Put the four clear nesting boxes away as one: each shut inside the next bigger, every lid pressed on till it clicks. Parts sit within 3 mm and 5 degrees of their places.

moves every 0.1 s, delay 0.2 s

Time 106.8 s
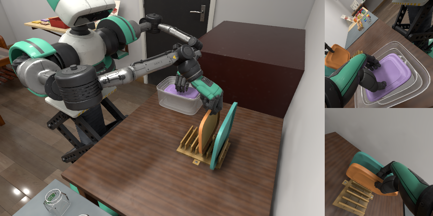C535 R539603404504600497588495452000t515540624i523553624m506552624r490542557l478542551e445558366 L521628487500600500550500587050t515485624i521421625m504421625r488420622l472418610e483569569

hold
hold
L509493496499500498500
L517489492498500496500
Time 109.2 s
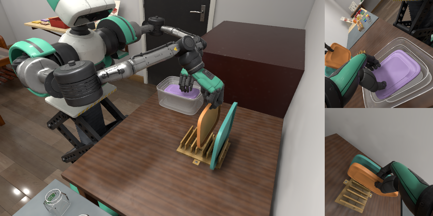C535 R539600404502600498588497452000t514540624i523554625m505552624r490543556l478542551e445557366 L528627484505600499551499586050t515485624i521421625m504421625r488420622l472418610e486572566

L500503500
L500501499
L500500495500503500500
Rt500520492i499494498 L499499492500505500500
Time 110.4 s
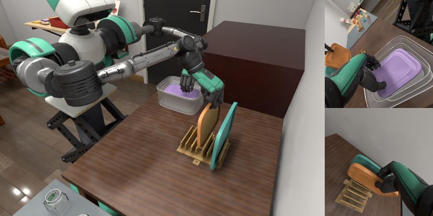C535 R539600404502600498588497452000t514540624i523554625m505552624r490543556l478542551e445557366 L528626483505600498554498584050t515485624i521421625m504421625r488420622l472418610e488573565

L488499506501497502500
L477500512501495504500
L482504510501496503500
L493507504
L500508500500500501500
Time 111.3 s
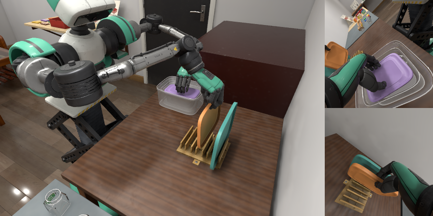C535 R539600404502600498588497452000t514540624i523554625m505552624r490543556l478542551e445557366 L522629486501600500550500587050t515485624i521421625m504421625r488420622l472418610e484570568

L497500494500504500500
hold
Rt500520491m500493497 L499499498
L500493500
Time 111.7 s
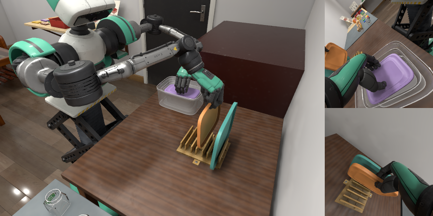C535 R539600404502600498588497452000t514540624i523554625m505552624r490543556l478542551e445557366 L521629484501600500553500585050t515485624i521421625m504421625r488420622l472418610e485571567

L500489500
L499492500
L499497500
hold
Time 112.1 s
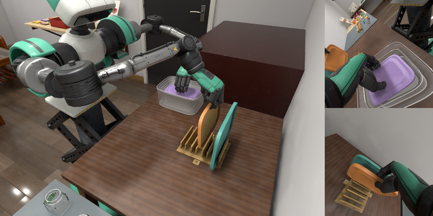C535 R539600404502600498588497452000t514540624i523554625m506553624r490543556l478542551e445557366 L521626484501600500553500585050t515485624i521421625m504421625r488420622l472418610e485571567

hold
L508504500500498500500
L515508500500496499500
L511509500
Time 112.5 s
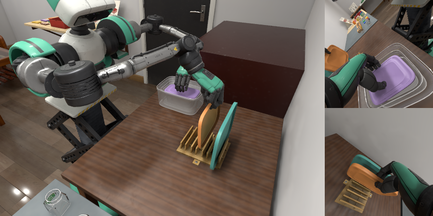C535 R539600404502600498588497452000t514540624i523554625m506553624r490543556l478542551e445557366 L523627484501600500551500586050t515485624i521421625m504421625r488420622l472418610e485571567

L504507501
hold
L499501500
L499501498501501500500
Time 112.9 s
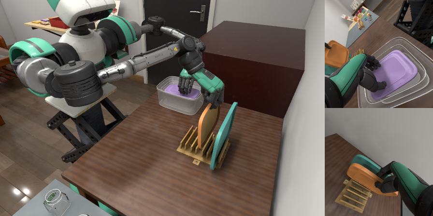C535 R539600404502600498588497452000t514540624i523554625m506553624r490543556l478542551e445557366 L525629484502600500550500587050t515485624i521420625m504421625r488420622l472418610e486572566

L498501496501502500500i501500500
L498501496500502500500
L498501496500502500500
hold
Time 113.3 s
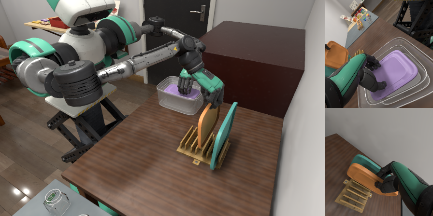C535 R539600404502600498588497452000t514540624i523554625m506553624r490543556l478542551e445557366 L525629483501600500552499586049t515485624i521422625m504421625r488420622l472418610e487573566

L499499499
L499494499
Ri500495498m500492496 L500488499
L500490500
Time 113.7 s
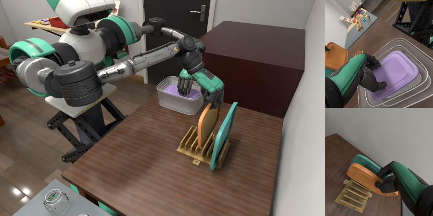C535 R539600404502600498588497452000t514540624i523554625m506553624r490543556l478542551e445557366 L524629482501600500553499585049t515485624i521421625m504421625r488420622l472418610e487573565

hold
hold
Ri499497499
L500498501
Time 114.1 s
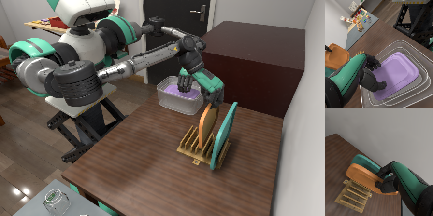C535 R539600404502600498588497452000t514540624i524553624m507553624r490543556l478542551e445557366 L524626482501600500553499585049t515485624i522421625m504421625r488420622l472418610e487573565

L502491507500502498500
L506484515500503496500
L510486525500503495500
L512493532499503495500
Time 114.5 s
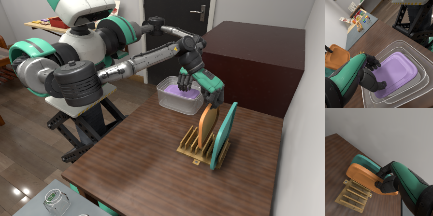C535 R539600404502600498588497452000t514540624i524554625m507553624r490543556l478542551e445557366 L526623486504600500555498584049t515485624i522421625m504421625r488420622l472418610e486571566

L513498536499503495500
L513501534500503495500
L510508525500503496500
L505515514
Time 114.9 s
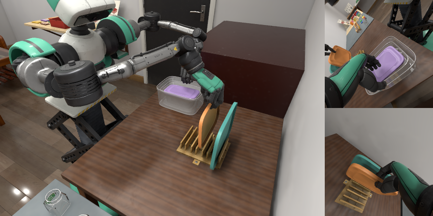C535 R539600404502600498588497452000t514540624i524554625m507553624r490543556l478542551e445557366 L532621501513599498558494581050t515485624i522421625m504421625r488420622l472418610e479566571

L502518506
L501517502
L500511500
hold
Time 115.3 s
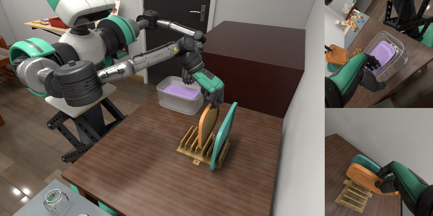C535 R539600404502600498588497452000t514540624i524554625m507553624r490543556l478542551e445557366 L533628504513599498559494580050t515485624i522421625m504421625r488420622l472418610e479565571

hold
L500499500
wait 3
L500499500
hold
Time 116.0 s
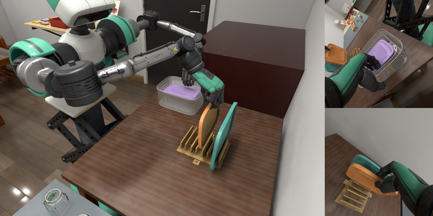C535 R539600404502600498588497452000t514540624i524554625m507553624r490543556l478542551e445557366 L533629504514599498559493580050t515485624i522421625m504421625r488420622l472418610e479565571

Rt501519491i499496498m498491495
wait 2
Rt501519492m500493497 L501502502
L501504503
L501504502
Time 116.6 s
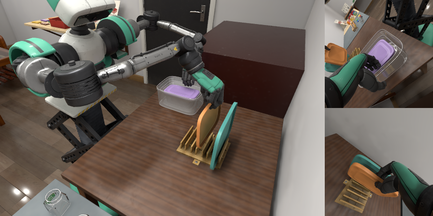C535 R539600404502600498588497452000t514540623i524554624m505552624r490543556l478542551e445557366 L533629504514599498559493580050t515485624i522421625m504421625r488420622l472418610e479566571

L500503501
L499503500
hold
L499500499
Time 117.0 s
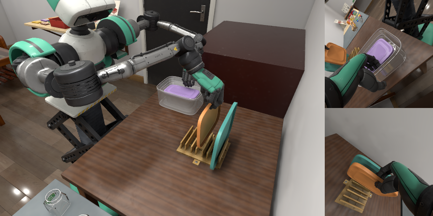C535 R539600404502600498588497452000t514540624i524554624m505553624r490543556l478542551e445557366 L534631505513599498559493580050t515485624i522421625m504421625r488420622l472418610e479566571

L499500498i499500500
L499500497
L498499498
hold
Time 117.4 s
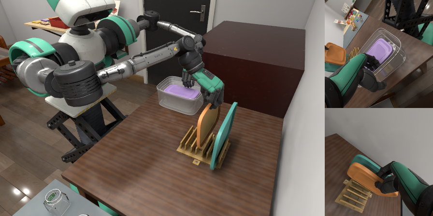C535 R539600404502600498588497452000t514540624i524554624m505553624r490543556l478542551e445557366 L533631504514599498559493580049t515485624i521421625m504421625r488420622l472418610e479566571

hold
L500497500
L500492499
L499485498
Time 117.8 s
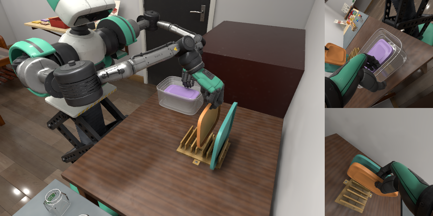C535 R539600404502600498588497452000t514540624i524554624m505553624r490543556l478542551e445557366 L533631504514599498559493580049t515485624i521421625m504421625r488420622l472418610e479566571

L497479496
L492479489500498502500
L487484481501497504500
L483491474501495506500
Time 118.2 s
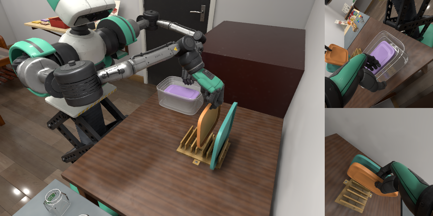C535 R539600404502600498588497452000t514540624i524554624m505553624r490543556l478542551e445557366 L532624502513599498559493581049t515485624i521421625m504421625r488420622l472418610e478565571

L481497471500494507500
L481503472500495507500
L484505477500495506500
L490503486500497504500
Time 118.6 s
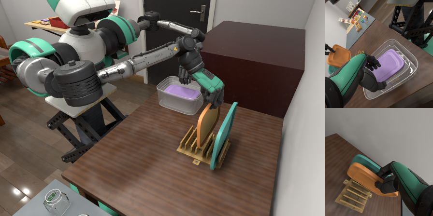C535 R539600404502600498588497452000t514540624i524554624m505553624r490543556l478542551e445557366 L525621491505600500553498585049t515485624i521421625m504421625r488420622l472418610e482568569

hold
hold
hold
L499512499
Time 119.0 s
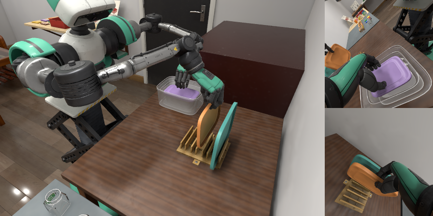C535 R539600404502600498588497452000t514540624i524554624m505553624r490543556l478542551e445557366 L521622486500600500550500586049t515485624i521421625m504421625r488420622l472418610e483569568

L498522497
L499520497
L500513499
L500510501
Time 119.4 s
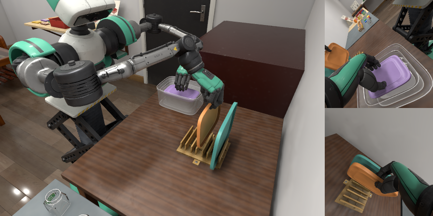C535 R539600404502600498588497452000t514540624i524554624m505553624r490543556l478542551e445557366 L520628485500600500550500586049t515485624i521421625m504421625r488420622l472418610e484570568

L500508502
L501507502
L501510503i501500500
L501510503
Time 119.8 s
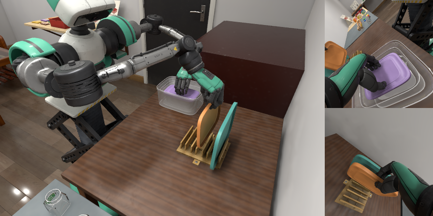C535 R538600404502600498588497452000t514540624i524554624m505553624r490543556l478542551e445557366 L521631485500600500550500587050t515485624i521421625m504420625r488420622l472418610e484570568

L501509504t500501500
L501509504
L501509504
L500506503m500502500
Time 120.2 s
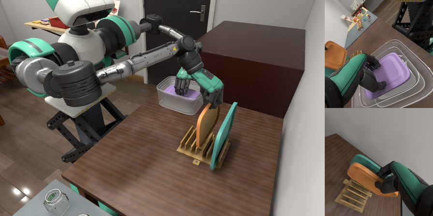C535 R538600404502600498588497452000t514540624i524554624m505553624r490543556l478542551e445557366 L521631486500600500550500587050t515485624i521420625m504420625r488420622l472418610e484570568

L500503502i501502501
L499499501t500503501
L499493500
L499483500i500502500
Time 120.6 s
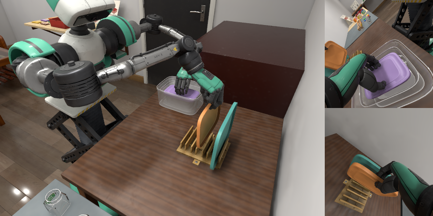C535 R539600404502600498588497452000t514540624i524554624m505553624r490543556l478542551e445557366 L521631486500600500550500587050t515486624i521420626m504421625r488420622l472418610e484570568

L501474499t500499499i499500499m500499500
L508472494
L515475490t500499500
L521478487i500499500
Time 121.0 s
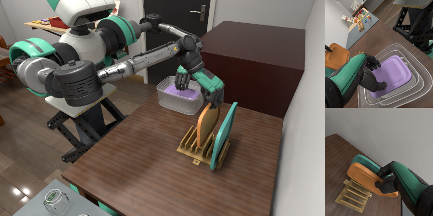C535 R539600404502600498588497452000t514540624i524554624m505553624r490543556l478542551e445557366 L522622485500600500550500586050t515486624i521422625m504421625r488420622l472418610e484570568

L523482487
L514489491
hold
hold
